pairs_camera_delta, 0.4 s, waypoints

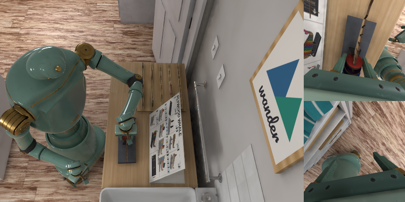R -433 470 1559, -5 53 84, -52 71 -48, 110. L -140 204 1410, -5 53 85, -100 2 -7, 46. Base. Camera 2200, 5 -53 -85

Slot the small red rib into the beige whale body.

R: position x=+0 y=+0 z=+0 rotation rx=+0.2 ry=+0.0 rz=+0.0 | L: position x=-1 y=+1 z=+2 rotation rx=-0.2 ry=-0.1 rz=-0.3 grip=-8 | base forward=+0 left=+0 turn_left=-0.1
